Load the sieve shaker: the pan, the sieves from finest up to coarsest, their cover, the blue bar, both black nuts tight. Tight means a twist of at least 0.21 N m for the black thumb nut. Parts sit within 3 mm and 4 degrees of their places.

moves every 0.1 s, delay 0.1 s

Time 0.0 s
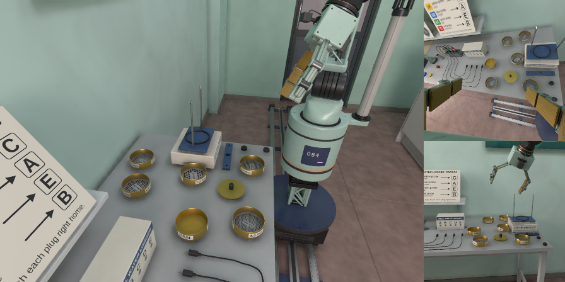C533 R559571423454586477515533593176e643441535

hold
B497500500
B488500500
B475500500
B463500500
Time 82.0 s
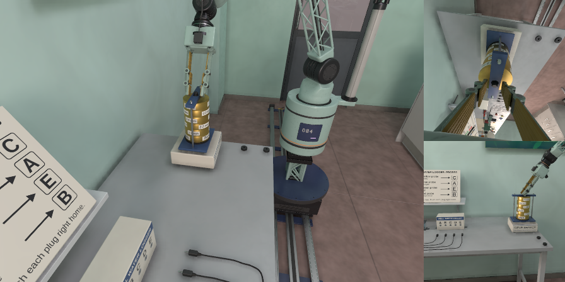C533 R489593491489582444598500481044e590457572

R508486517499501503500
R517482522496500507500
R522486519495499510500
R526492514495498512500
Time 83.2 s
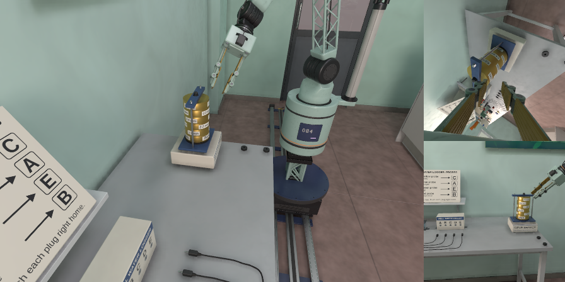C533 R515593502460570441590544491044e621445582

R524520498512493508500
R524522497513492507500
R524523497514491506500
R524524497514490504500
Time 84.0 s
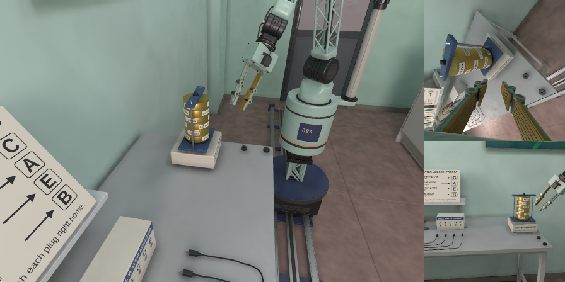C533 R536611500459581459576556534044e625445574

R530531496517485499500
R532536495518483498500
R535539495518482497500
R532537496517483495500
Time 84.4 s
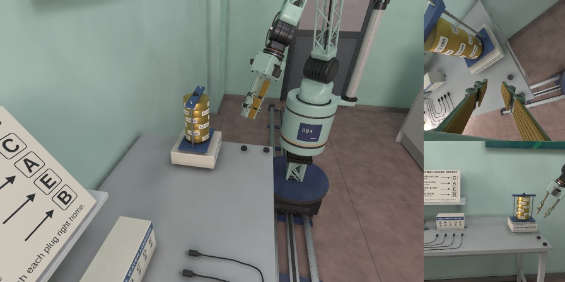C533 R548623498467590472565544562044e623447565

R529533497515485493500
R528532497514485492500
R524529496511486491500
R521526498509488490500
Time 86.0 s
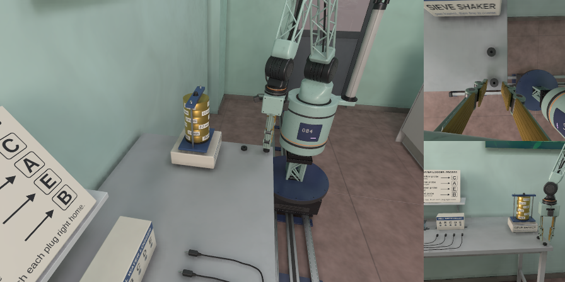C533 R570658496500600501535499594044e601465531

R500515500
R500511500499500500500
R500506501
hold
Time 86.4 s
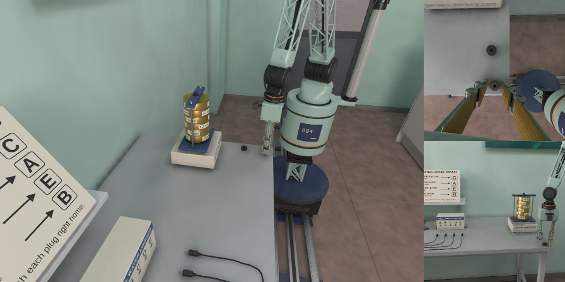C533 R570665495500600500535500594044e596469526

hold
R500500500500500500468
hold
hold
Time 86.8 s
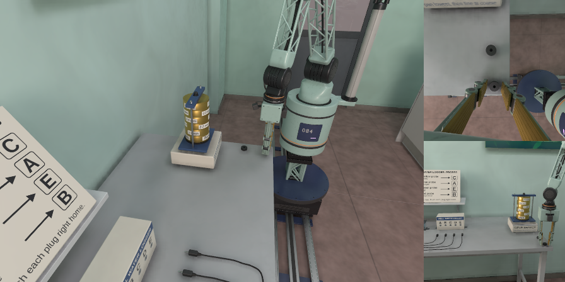C533 R570665496500600500535500594044e596469526

hold
hold
hold
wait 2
R499487500
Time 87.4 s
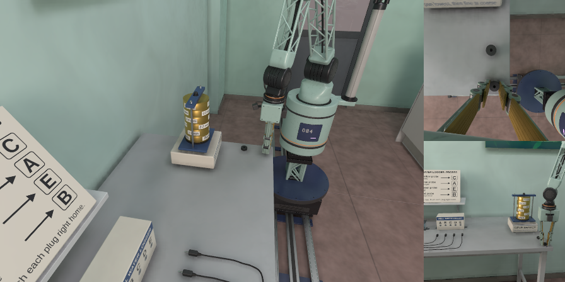C533 R570665496500600500535500594028e596469526

R496472500500499500500
R490459502500497500500
R481455503500495500500
R473453505501494499500
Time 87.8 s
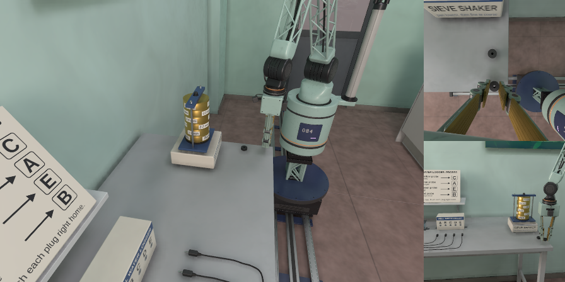C533 R568654496500600499533501595028e601463534

R468455506501493500500
R466458506501492500500
R465459506501491501500
R462460506502491501500
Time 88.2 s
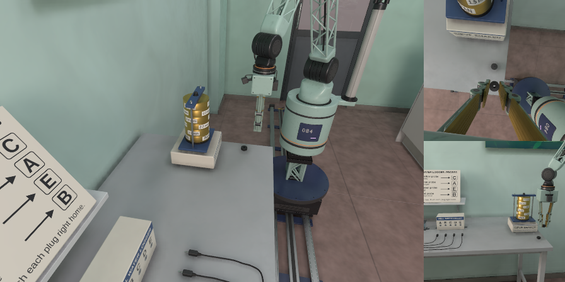C533 R555634498501600499522501598028e606456549

R461460507502491501500
R460461507501490501500
R460462507501490501500
R460463507501491501500
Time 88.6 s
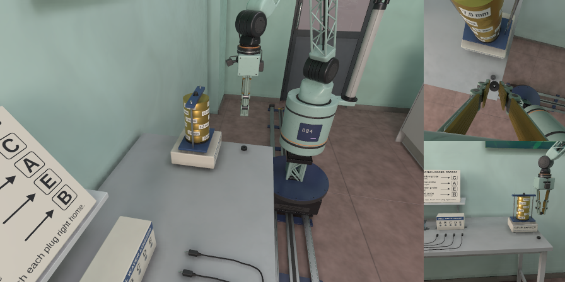C533 R539616501501600499508501600028e607453557

R460463507501490501500
R459463507501490501500
R458464507501490501500
R456466508501490501500
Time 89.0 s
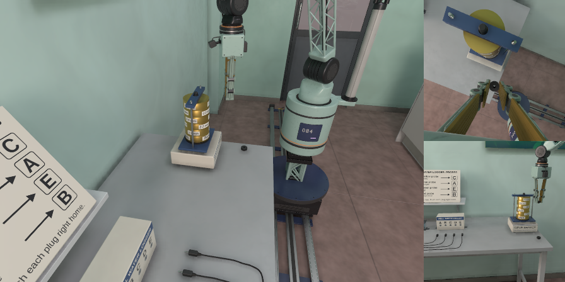C533 R522599505501600499493501600028e604453561

R455469508501490501500
R454475508500490501500
R456483508500490501500
R468497506501493501500
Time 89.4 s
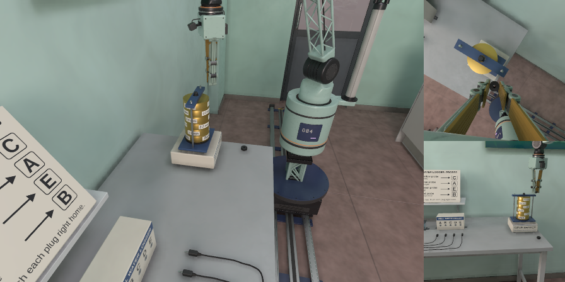C533 R502585508501600499477501597028e596456562

R481508503501496502500
R492509500
R498503500
R500500500
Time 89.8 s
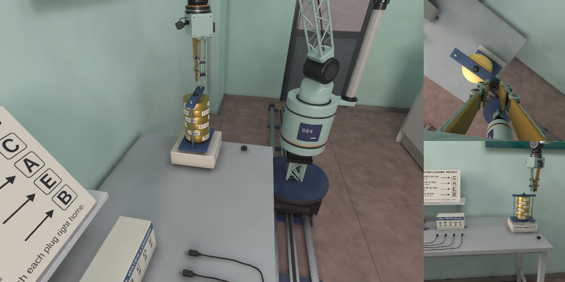C533 R493586510501600500470500595028e590459561

hold
hold
R500505500
R499508500
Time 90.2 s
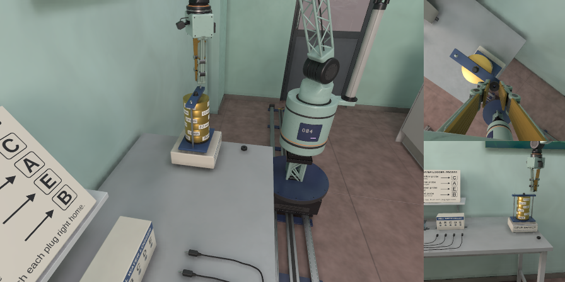C533 R493586510500600500470500595028e591458561

R499509500
R500507500
R500506500
R500504500
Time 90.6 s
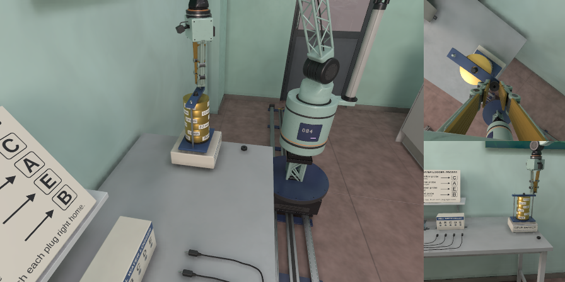C533 R493589510500600500470500595028e589459561

R500502500
hold
hold
R499502500500517500500
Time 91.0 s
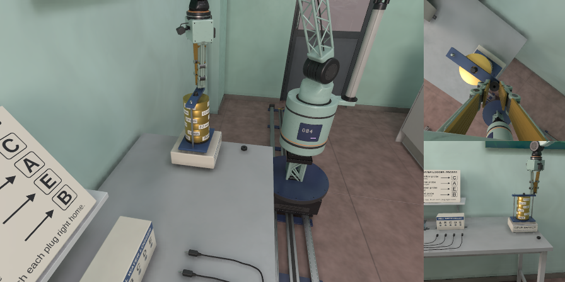C533 R493590510500600500470500595028e589459561

R499502500500534500500
R499502500500540500500
R499502500500540500500
R499502500500540500500
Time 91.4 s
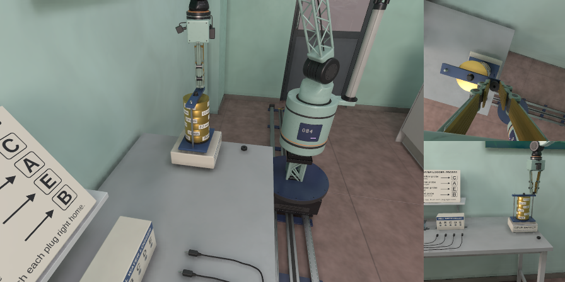C533 R493590510500600500511500599028e589459561

R500501500500540500500
R500501500500540500500
R500501500500541500500
R500501500500541500500
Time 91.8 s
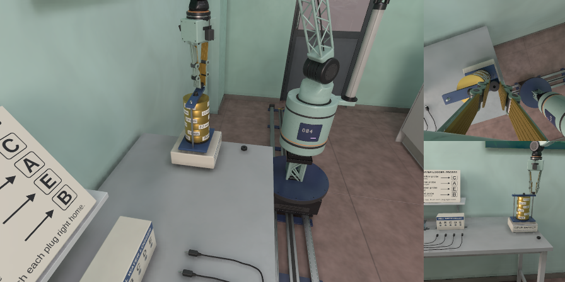C533 R493590510500600500566500575028e589459561

R500501500500540500500
R500501500500540500500
R500501500500540500500
R500501500500540500500
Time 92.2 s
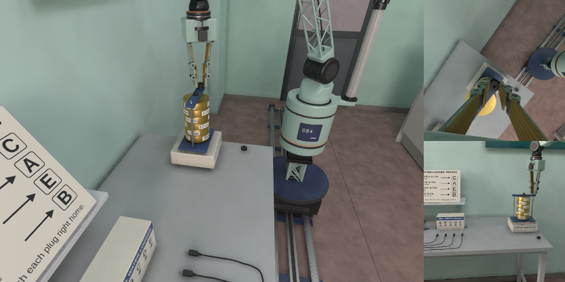C533 R493590510500600500598500522028e589459561

R500501500500540500500
R500501500500540500500
R500501500500540500500
R500501499500540500500
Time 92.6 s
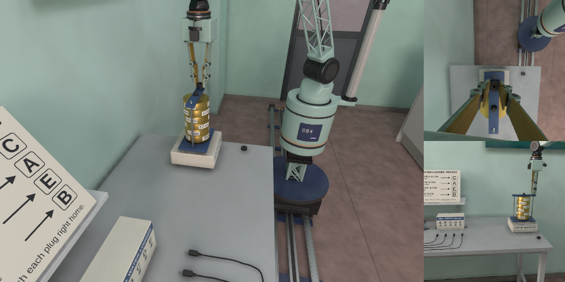C533 R493590510500600500592500461028e589459561

R500501499500540500500
R500501499500540500500
R500501500500540500500
R500501500500540500500
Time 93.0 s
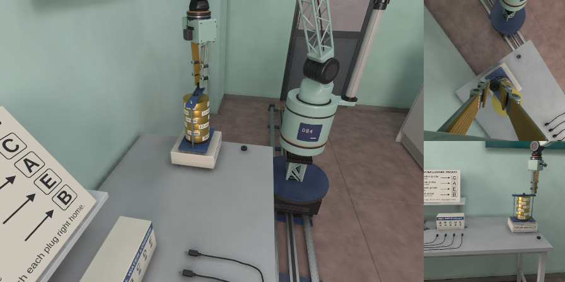C533 R493590510500600500552500415028e589459561

R500501499500540500500
R500501499500540500500
R499501499500540500500
R499501500500540500500
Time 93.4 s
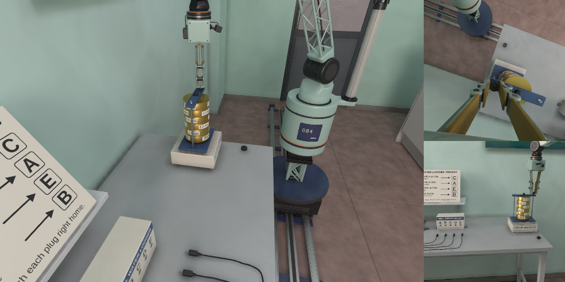C533 R493590510500600500493500400028e589459561

R499501500500540500500
R499501499500540500500
R499501499500539500500
R499501499500539500500
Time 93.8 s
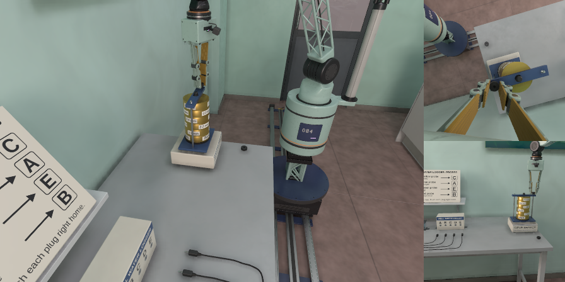C533 R493590510500600500437500423028e589459561

R499501500500540500500
R499501500500540500500
R499501500500540500500
R499501500500540500500
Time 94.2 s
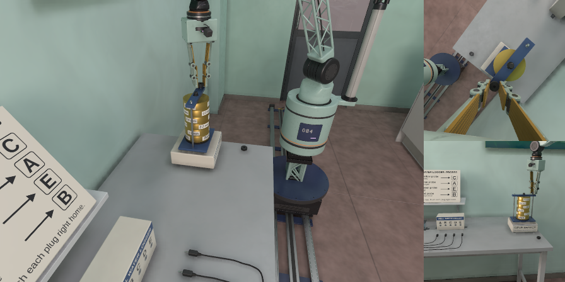C533 R493590510500600500404500473028e589459561

R499501500500540500500
R499501500500540500500
R499501500500540500500
R499501500500539500500
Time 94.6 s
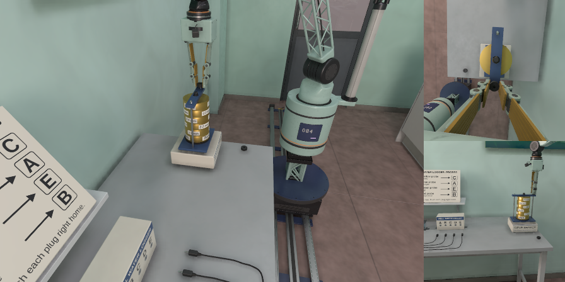C533 R493590510500600500406500535028e589459561

R499501500500536500510
R499501500500524500509
R500500500500507500500
R500500500500484500500
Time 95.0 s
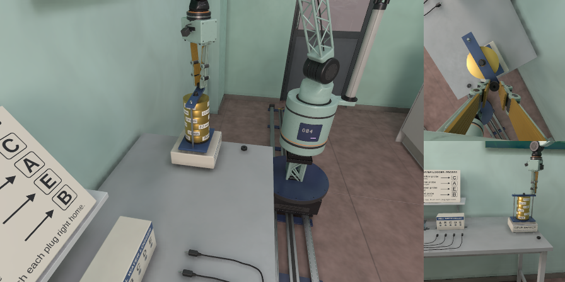C533 R493590510500600500435500576030e589459561

R500499500500466500500
R500499500500460500500
R500500500500460500500
R500500500500460500500
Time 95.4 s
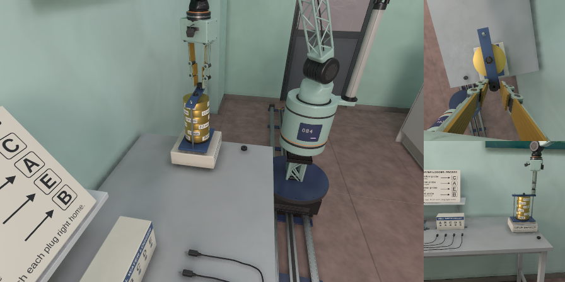C533 R493590510500600500410500544037e589459561

R500500500500460499500
R501500500500461499500
R500500500500461500500
R500500500500461500500
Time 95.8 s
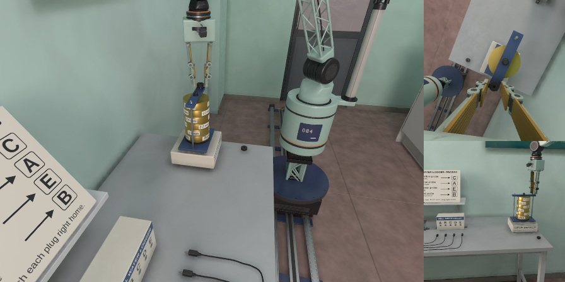C533 R493590510500600500401500483037e589459561

R500500500500460500500
R500500500500460500500
R500500500500461500500
R500500500500461500500
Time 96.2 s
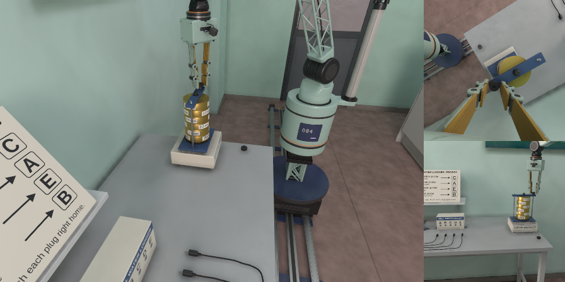C533 R493590510500600500429500429037e589459561

R500500500500460500500
R500500500500460500500
R500500500500461500500
R500500500500461500500
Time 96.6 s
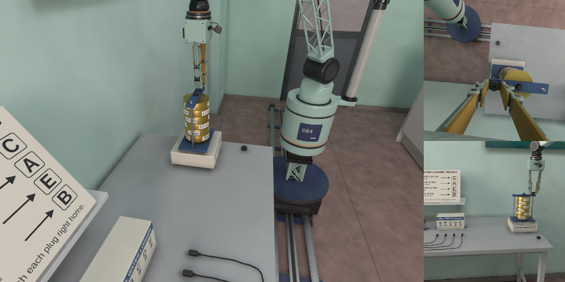C533 R493590510500600500484500401037e589459561

R500500500500460500500
R500500500500460500500
R500500500500461500500
R500500500500461500500
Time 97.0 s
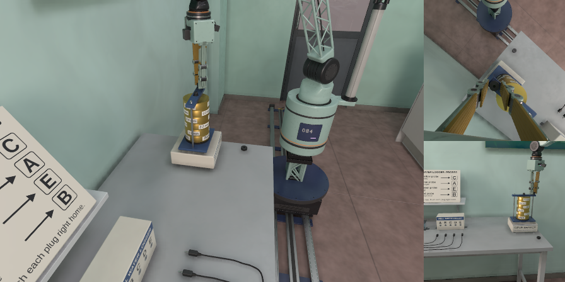C533 R493590510500600500544500410037e589459561

R500500500500460500500
R500500500500460500500
R500500500500461500500
R500500500500461500500
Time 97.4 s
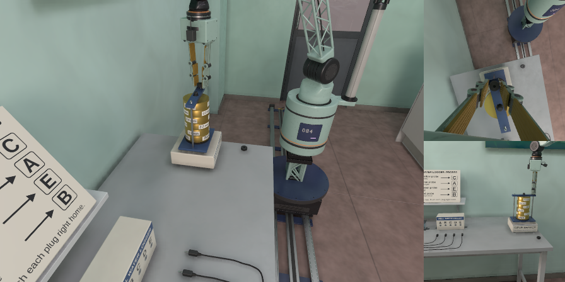C533 R493590510500600500588500452037e589459561

R500500500500461500500
R500500500500460500500
R500500500500460500500
R500500500500461500500
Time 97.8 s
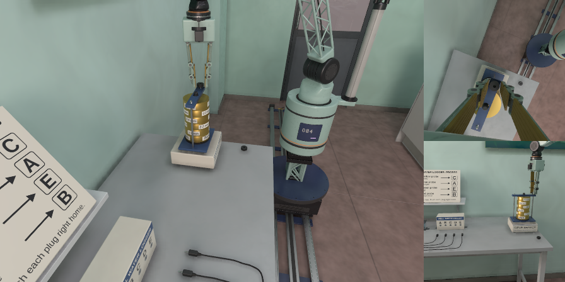C533 R493590510500600500599500512037e589459561

R500500500500461500500
R500500500500460500500
R500500500500460500500
R500500500500461501500
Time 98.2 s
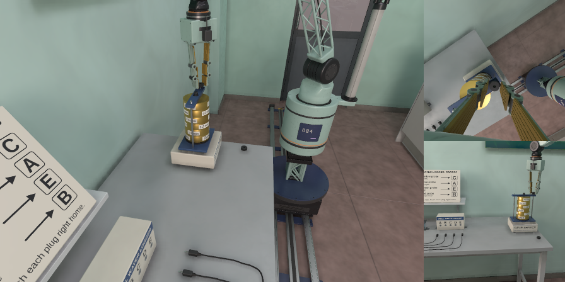C533 R493590510500600500574500567037e589459561

R500500500500461500500
R500499500500461500500
R499501500500460500500
R500500500500460500500
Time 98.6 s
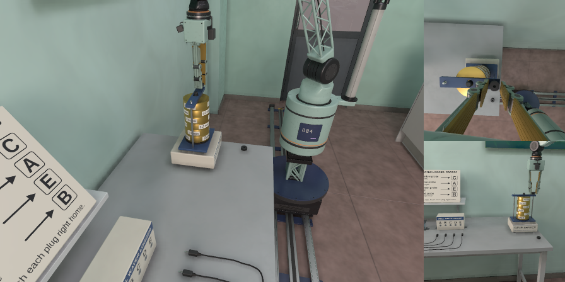C533 R493590510500600500522500598037e589459561

R500500500500467500475
R500500500500479500500
R500500500500490500500
hold
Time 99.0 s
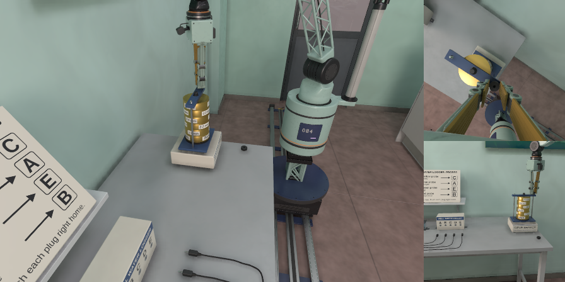C533 R493590510500600500473500596029e589459561

hold
hold
hold
R500500500500517500500
R500500500500534500500
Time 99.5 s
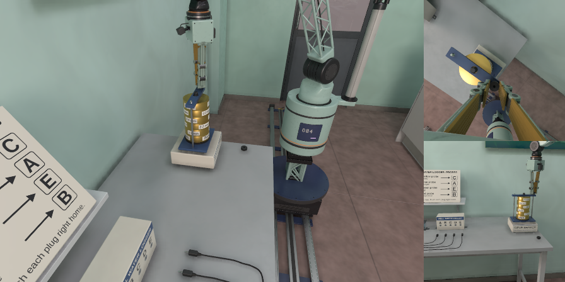C533 R493590510500600500470500595028e589459561

R500500500500540500500
R500500500500540500500
R500500500500539500500
R500500500500539500500
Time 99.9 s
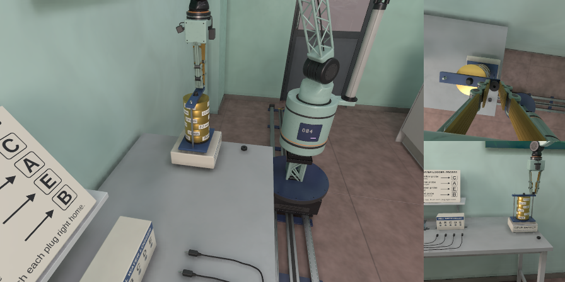C533 R493590510500600500519500598028e589459561

R500500499500540500500
R500500499500540500500
R500500499500539500500
R500500500500540500500
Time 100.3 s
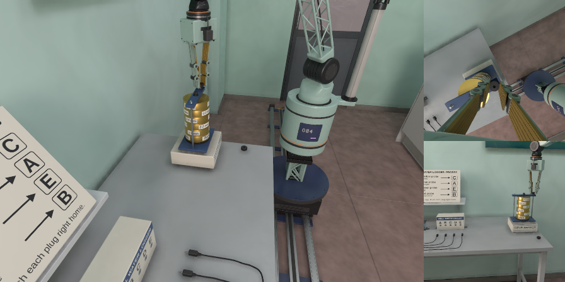C533 R493590510500600500578500563028e589459561

R500500499500540500500
R500500499500539500500
R500500499500539500500
R500500499500540500500
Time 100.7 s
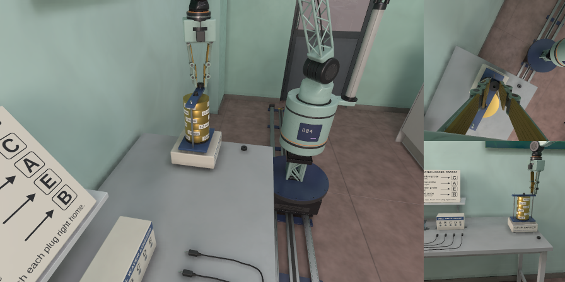C533 R493590510500600500600500506028e589459561

R499500499500540500500
R499500499500540500500
R499500499500539500500
R499500499500539500500
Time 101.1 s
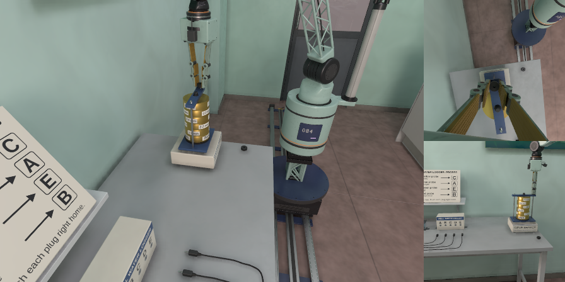C533 R493590510500600500585500447028e589459561

R499500499500540501500
R499500499500540501500
R499500499500539500500
R499500499500539500500
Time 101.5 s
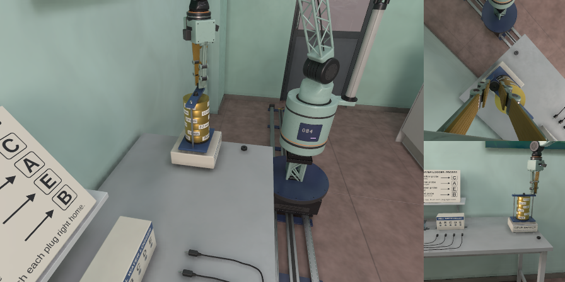C533 R493590510500600500538500408028e589459561

R499500500500540501500
R499500500500540501500
R499500500500539500500
R499500500500539500500
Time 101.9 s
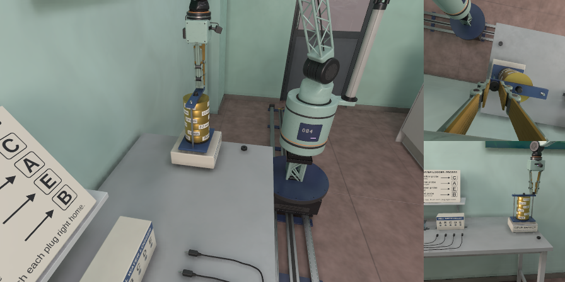C533 R493590510500600500478500402028e589459561

R499500500500540500500
R499500500500540500500
R499500500500540500500
R499500500500539500500
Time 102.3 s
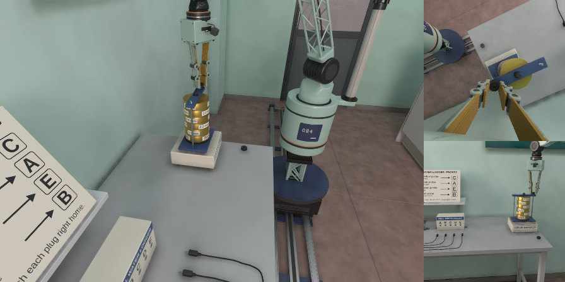C533 R493590510500600500425500433028e589459561

R499500500500539500500
R499500500500540500500
R499500500500540500500
R499500500500539500500
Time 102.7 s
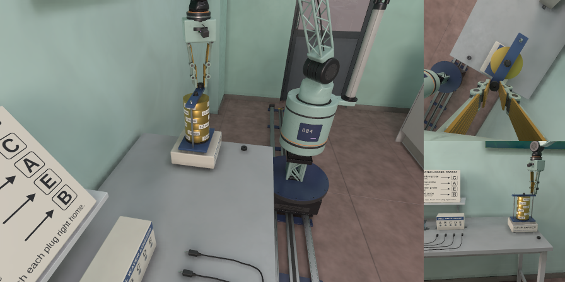C533 R493590510500600500401500489028e589459561

R500500500500539500500
R500500500500540500500
R500500500500540500500
R500500500500536500510
